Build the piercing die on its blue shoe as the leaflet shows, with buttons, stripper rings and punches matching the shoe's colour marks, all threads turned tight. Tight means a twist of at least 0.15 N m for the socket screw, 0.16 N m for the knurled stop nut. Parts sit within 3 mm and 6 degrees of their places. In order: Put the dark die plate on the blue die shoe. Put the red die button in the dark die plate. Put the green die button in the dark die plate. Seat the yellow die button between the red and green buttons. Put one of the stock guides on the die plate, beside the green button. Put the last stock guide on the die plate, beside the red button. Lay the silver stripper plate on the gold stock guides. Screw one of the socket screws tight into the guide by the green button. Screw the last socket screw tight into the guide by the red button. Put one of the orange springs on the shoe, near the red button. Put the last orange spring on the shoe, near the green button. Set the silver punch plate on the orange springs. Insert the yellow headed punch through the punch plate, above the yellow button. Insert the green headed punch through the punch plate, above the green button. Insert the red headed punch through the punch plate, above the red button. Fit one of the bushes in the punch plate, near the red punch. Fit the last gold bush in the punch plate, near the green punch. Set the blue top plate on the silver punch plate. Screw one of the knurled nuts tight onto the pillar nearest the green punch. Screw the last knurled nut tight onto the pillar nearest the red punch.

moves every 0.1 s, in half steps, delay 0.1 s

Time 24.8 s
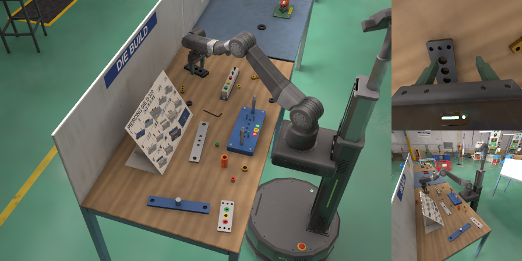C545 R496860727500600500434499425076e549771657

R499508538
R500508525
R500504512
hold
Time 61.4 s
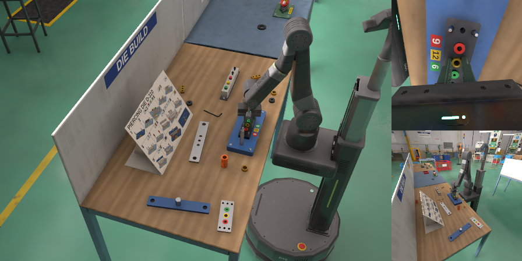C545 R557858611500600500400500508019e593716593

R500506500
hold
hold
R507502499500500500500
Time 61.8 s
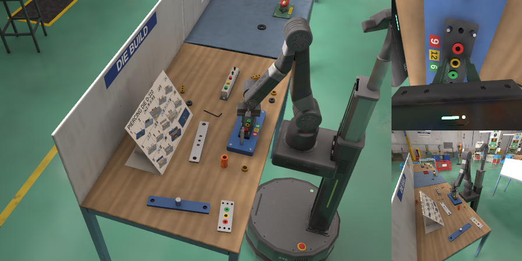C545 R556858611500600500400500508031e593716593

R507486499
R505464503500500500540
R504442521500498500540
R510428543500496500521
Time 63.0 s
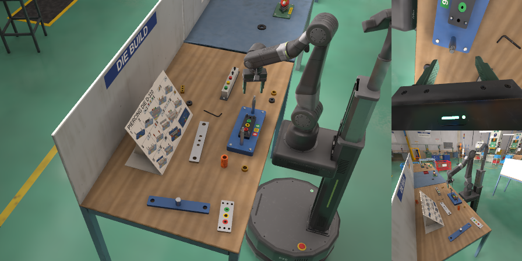C545 R565832646499600500400499495074e616712595

R521542597503490499500
R521544597503488499500
R521544597500488500500
R522544595500490500500
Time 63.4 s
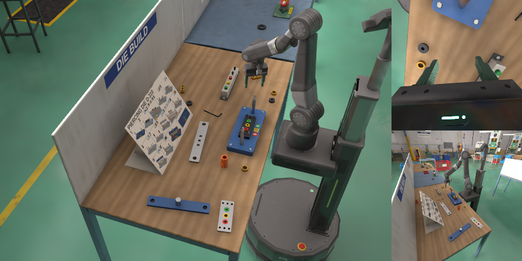C545 R570842669499600499401499486074e601716613

R521544597503490499500
R520544594503490499500
R520544594503490499500
R522544595503490499500
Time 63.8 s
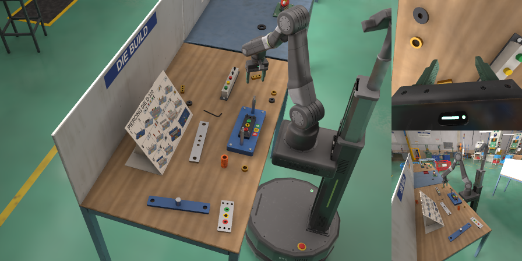C545 R574850688499600500402499480074e596721627

R522542595500490500500
R521540592500490500500
R518538582503492499500
R515532566503492499500
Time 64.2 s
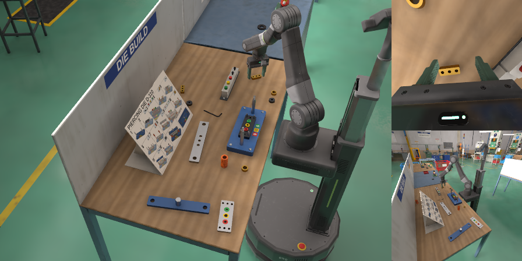C545 R579859708499600499404499473074e592731645

R510524547
R507518532502498501500
R504510514502498501500
hold
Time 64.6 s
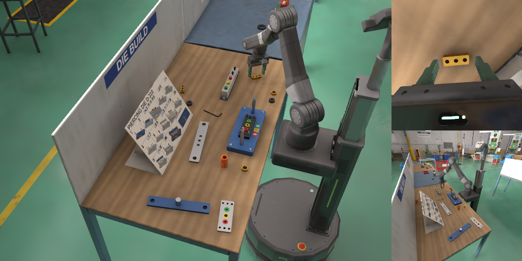C545 R581864718499600500405499469074e592738656

R501498498
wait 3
R502498497
hold
R500498496
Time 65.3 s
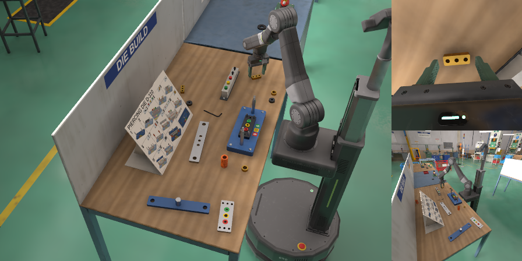C545 R581864718499600500405499469074e592738656

hold
hold
R501498498
R501504498
R501516498
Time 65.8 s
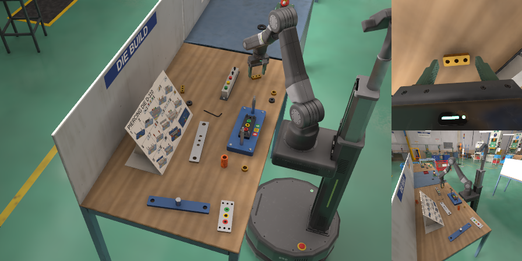C545 R581864718499600500405499469074e592737656

R501520498
R501514498500498500500
R501508498
hold
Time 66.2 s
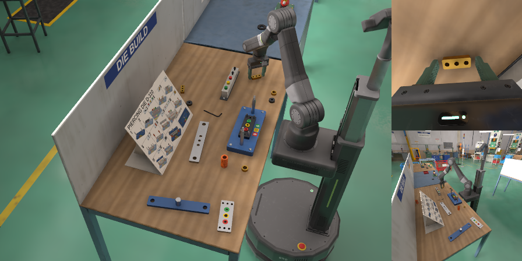C545 R581868718499600500405499469074e591739657

hold
hold
R501498498500500500460
R501498498500500500460
R501498498500500500460
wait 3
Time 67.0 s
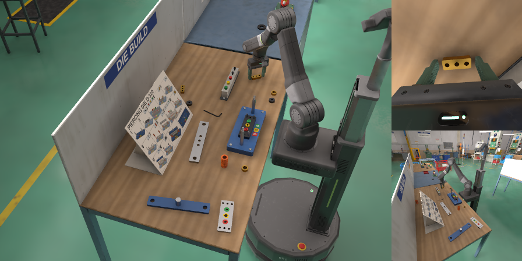C545 R581868718499600500405499468074e591740658

R501498498500500500460
R501498498500500500490
R501492498500500500490
R501482498500500500490
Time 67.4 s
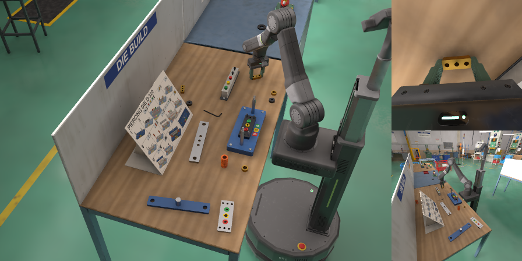C545 R581868718499600500405499468056e591740658

R500468488500494500500
R495458472500482500500
R491456458502472501500
R491464451500466500500
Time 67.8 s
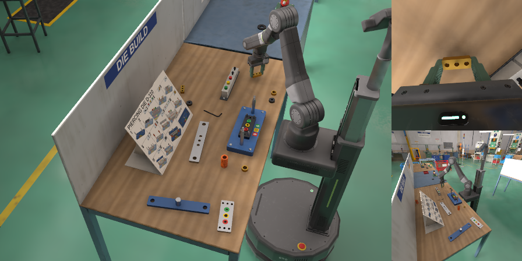C545 R580861715499600500408499460056e592736653

R492472449500462500500
R492476449500462500500
R490476448500462500500
R490476448500462500500
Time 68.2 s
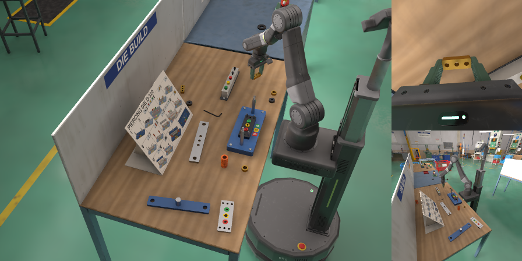C545 R578855704499600500423500436056e593729644

R490476448500464500500
R492476449500464500500
R492476449500462500500
R490476448500462500500
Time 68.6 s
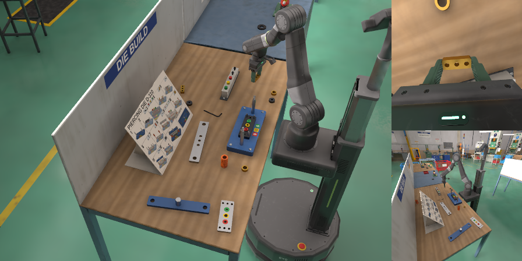C545 R576851693499600500445500417056e595724634

R490476448500464500500
R490474448500464500500
R490474448500462500500
R490476448500462500500
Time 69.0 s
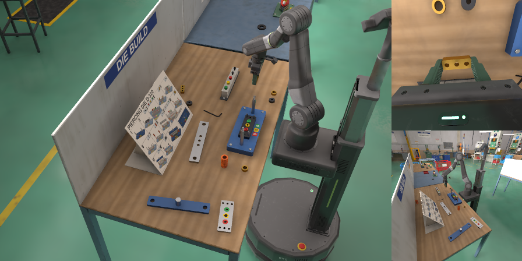C545 R573845681499600500474500403056e598719622

R492476449500464500500
R492476449500464500500
R490476448500462500500
R490476448500462500500
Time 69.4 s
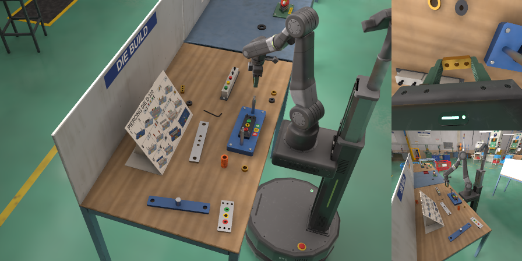C545 R572840671499600501499501400056e601716614

R490476448500464500500
R492476449500464500500
R491476451500462500500
R489476450500462500500
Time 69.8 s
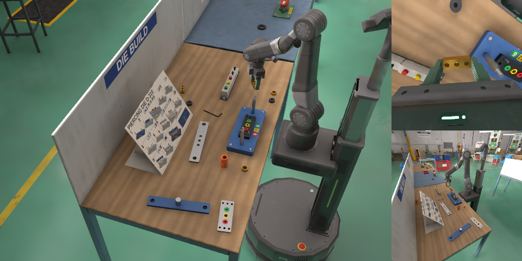C545 R569835660499600501527501404056e607714605

R490478448498464499500
R491478451500464500500
R491480451500464500500
R490484448500462500500
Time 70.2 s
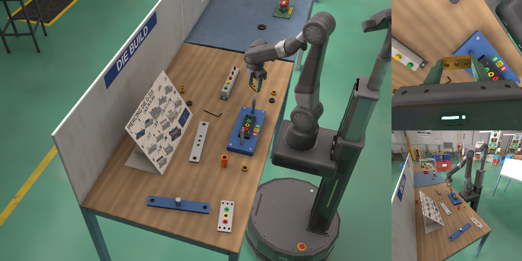C545 R567831650500600501553501415056e614713597

R489490450500462500500
R491496451497464501500
R491502451497464501500
R489506450500462500500
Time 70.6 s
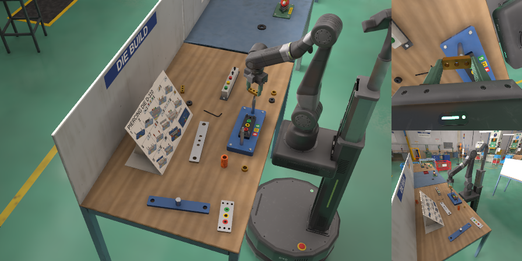C545 R565829637499600500577501436056e621712592

R489528450500464500500
R490560453500464500500
R490578460500468500500
R493574468500476500500
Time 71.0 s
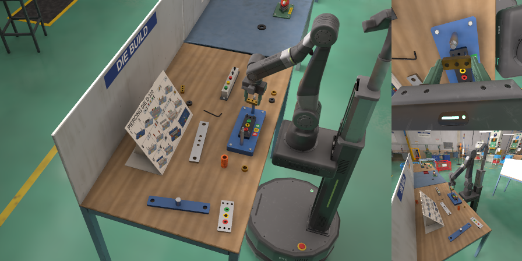C545 R563841627500600501591501459056e614712594

R496558479499484502500
R500540488499492502500
R500524496
R501510498500498500500
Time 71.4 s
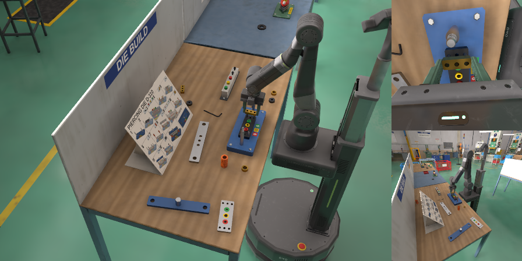C545 R562850624499600500594501466056e604714597

R500500500
R500498500500500500500
hold
hold
hold
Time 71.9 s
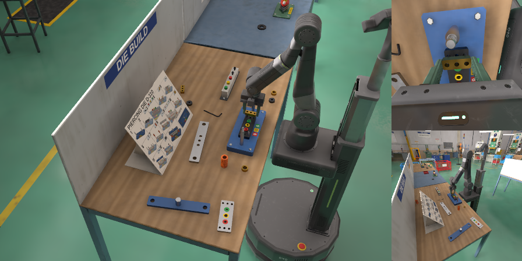C545 R562851624499600500594501467056e603714597

R501500503500502500500
R501506503
R500512500
R501514498
R500516500
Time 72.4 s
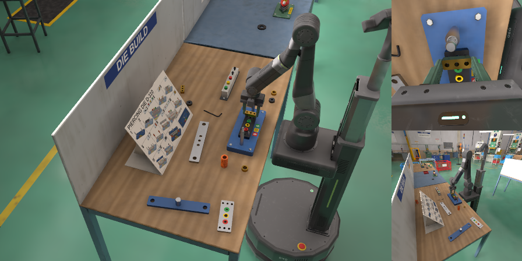C545 R562853625499600500594501466056e600714598

R500518500
R500516500
R500512500
R500506500
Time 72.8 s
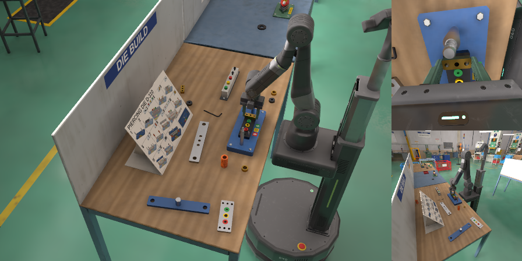C545 R562856625499600500594501466056e596715599

R500502500
hold
hold
R500502500500500500512
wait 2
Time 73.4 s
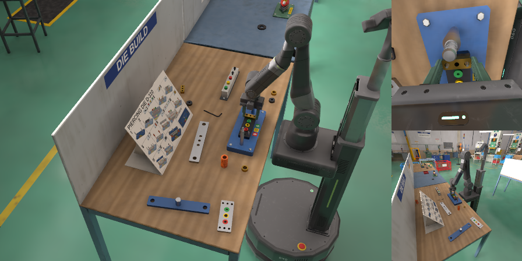C545 R562857625500600500594500466056e595716599

hold
hold
hold
R501494498
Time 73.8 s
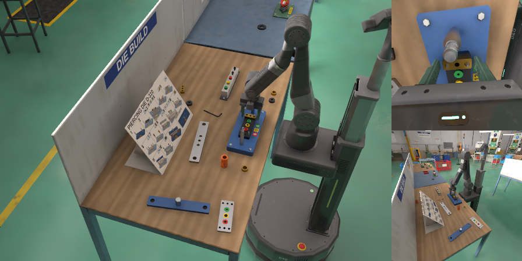C545 R562857625500600500594500466068e594716599

R501482498
R503468499
R502460501
R486462513500506500506
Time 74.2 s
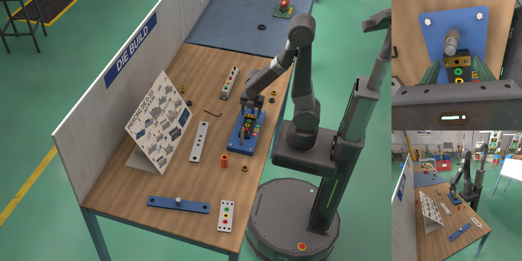C545 R562853624500600500594500466068e600714598

R459472532500516500500
R436488549500526500500
R423504560500532500500
R421512563500534500500
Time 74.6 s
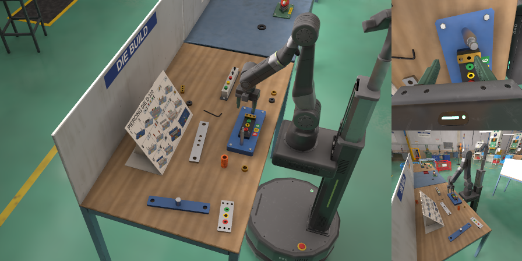C545 R554847631499600500590501455074e599715599

R420514565500534500500
R421516563502532501500
R421516563502532501500
R421514563500534500500
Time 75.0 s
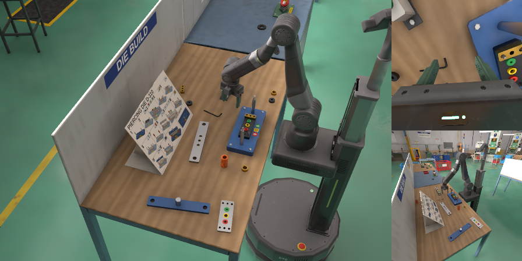C545 R536851645500600500575500434074e582720608

R421514563500534500500
R421514563502534501500
R422514561501534503500
R422514561501532503500
